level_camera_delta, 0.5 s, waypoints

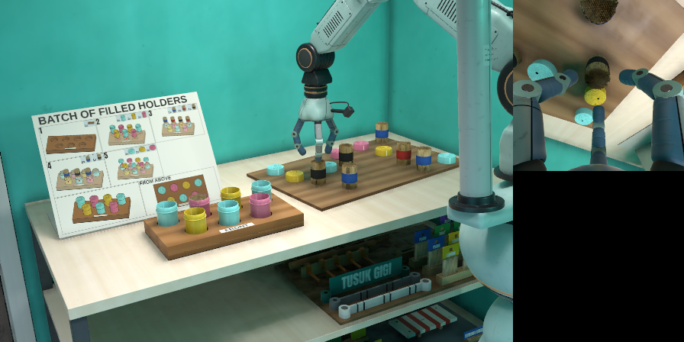R 133 503 1591, -1 100 0, -85 -1 -53, 59, tips 0 -37 147, 33 19 147, -32 19 147. Base. Camera 602, -2 33 95, 100 5 0

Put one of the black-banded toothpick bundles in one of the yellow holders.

R503514500500500499490t500506500i495497500m504497500 B500500500
